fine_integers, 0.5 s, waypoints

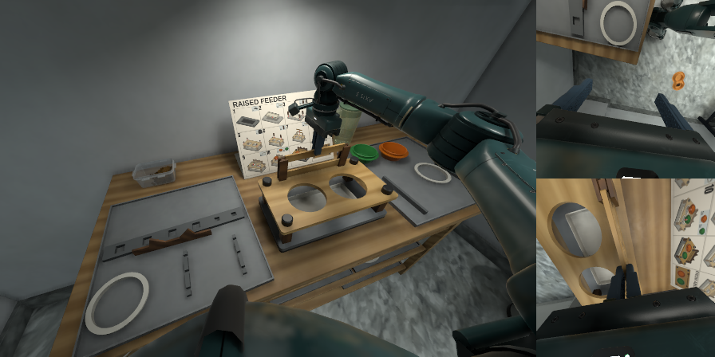R 592 -247 194, -1 0 -100, 98 18 -1, 5. L 242 413 278, 1 0 -100, -98 -18 -1, 110. Base. Head -10 42. Camera 112 -14 534, 73 -12 -67, -17 -99 0
59240,-24696,19397,-20097,-24074,78,493,24225,41320,27806,-24056,20123,-80,11000,0,0,0,-1662,7328

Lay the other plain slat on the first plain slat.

59263,-24685,18038,-20101,-24077,71,0,24222,41315,27809,-24056,20122,-79,11000,-4,5,3,-1667,7328
